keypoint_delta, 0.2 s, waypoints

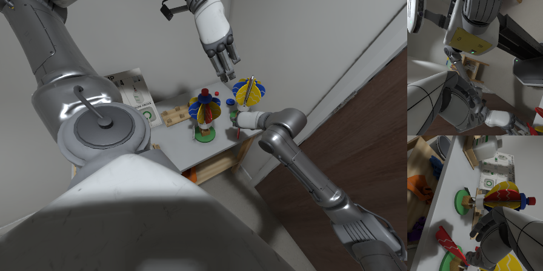R 183 471 415, 20 71 67, -97 6 23, 30, tips 15 28 134, 25 74 135, 7 73 135, -11 43 71. L 62 201 363, 49 87 10, -15 -3 99, 19, tips 16 -33 134, 25 -68 135, 6 -68 135, -11 -43 71. Base. Head 43 54. Camera 1361, 0 81 59, 100 0 0

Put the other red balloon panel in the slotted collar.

R507527515496496507486495504t500500500i500500500m500500500r500500500 L501500500499500504500500495t500501500i500500500m500500500r500500499 B500500500
